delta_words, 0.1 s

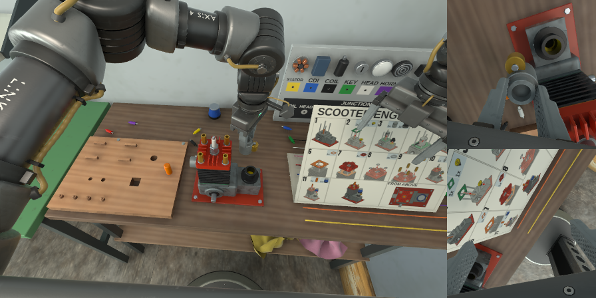R 358 341 287, 0 100 0, 62 0 -79, 110. L 67 450 385, 0 100 1, -57 1 -82, 31. Base. Camera 607, 0 79 61, 100 0 0

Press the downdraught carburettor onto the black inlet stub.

R right 1 tipaway 0 L right 4 up 4 near 47 tipaway 0 close 12 B500500500
